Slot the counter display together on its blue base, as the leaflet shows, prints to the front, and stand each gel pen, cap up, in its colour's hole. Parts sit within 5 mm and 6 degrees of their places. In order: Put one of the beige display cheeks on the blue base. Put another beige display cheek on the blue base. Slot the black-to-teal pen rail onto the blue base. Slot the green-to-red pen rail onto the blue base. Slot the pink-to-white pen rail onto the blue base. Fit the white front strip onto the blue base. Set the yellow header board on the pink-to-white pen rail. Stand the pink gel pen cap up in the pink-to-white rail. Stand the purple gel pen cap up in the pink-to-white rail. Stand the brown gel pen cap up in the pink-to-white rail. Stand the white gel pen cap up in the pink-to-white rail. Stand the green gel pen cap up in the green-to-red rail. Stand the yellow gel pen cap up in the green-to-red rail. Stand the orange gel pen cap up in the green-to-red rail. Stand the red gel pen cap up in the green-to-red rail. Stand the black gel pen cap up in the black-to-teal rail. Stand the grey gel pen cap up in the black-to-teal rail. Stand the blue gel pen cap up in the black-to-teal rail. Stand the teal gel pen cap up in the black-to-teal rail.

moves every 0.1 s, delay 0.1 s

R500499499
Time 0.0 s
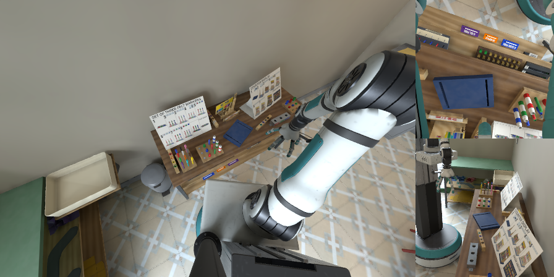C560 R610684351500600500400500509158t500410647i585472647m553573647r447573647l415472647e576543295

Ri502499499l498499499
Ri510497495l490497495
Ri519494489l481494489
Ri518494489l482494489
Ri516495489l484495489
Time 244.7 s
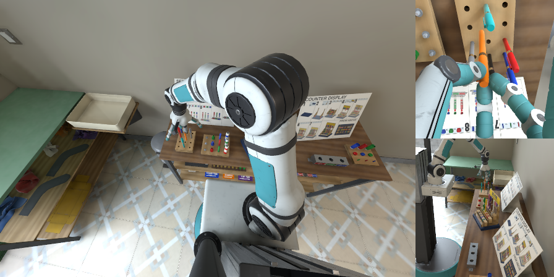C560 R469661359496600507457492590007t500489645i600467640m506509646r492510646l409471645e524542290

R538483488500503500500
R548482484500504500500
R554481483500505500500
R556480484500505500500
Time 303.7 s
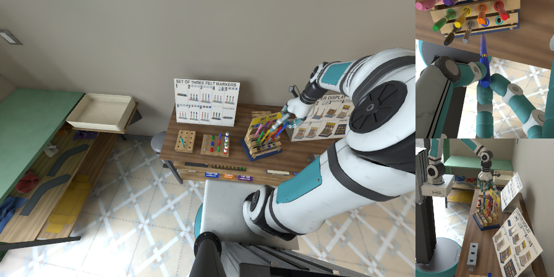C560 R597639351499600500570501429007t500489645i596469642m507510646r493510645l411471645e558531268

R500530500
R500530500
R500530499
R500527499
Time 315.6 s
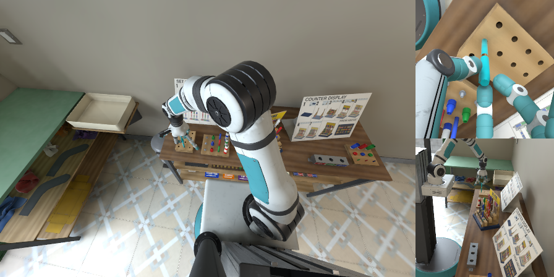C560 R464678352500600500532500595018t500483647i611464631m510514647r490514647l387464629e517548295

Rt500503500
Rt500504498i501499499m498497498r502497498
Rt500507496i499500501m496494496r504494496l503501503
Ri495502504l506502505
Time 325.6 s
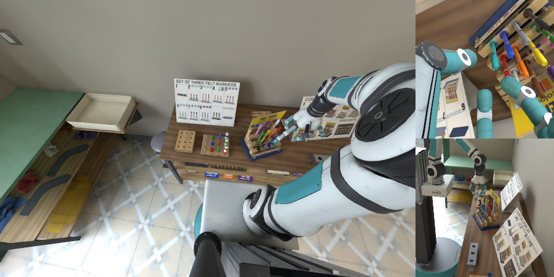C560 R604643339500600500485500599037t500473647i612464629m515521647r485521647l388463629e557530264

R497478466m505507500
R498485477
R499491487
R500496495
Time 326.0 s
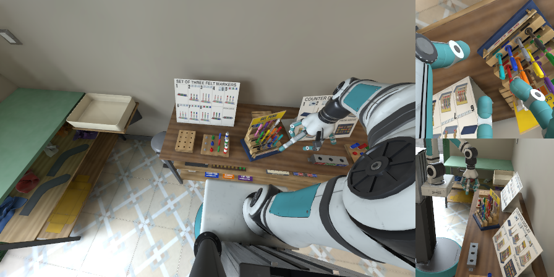C560 R603633324500600500486500599060t500462647i612464629m522530647r478530647l388463629e548530250

R501499499
hold
hold
hold
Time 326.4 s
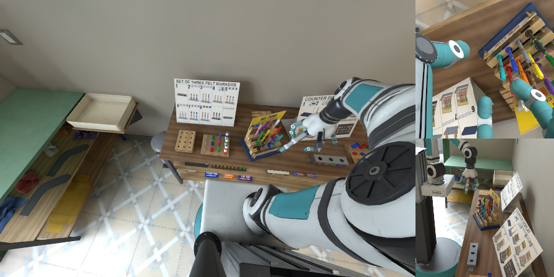C560 R603632323500600499485501599060t500462647i612464629m522531647r478531647l388463629e547530248

hold
hold
hold
hold
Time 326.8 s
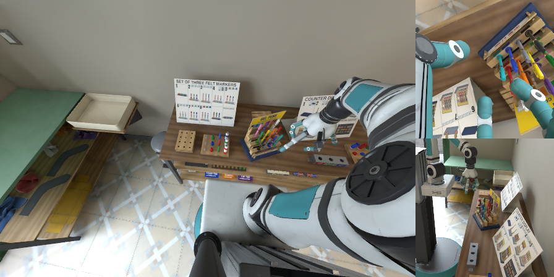C560 R603632324500600499485501599060t500462647i612464629m522531647r478531647l388463629e547530249

hold
hold
hold
hold
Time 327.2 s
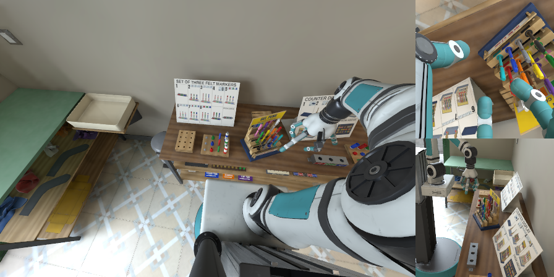C560 R603632324500600499485501599060t500462647i612464629m522531647r478531647l388463629e547530249

done
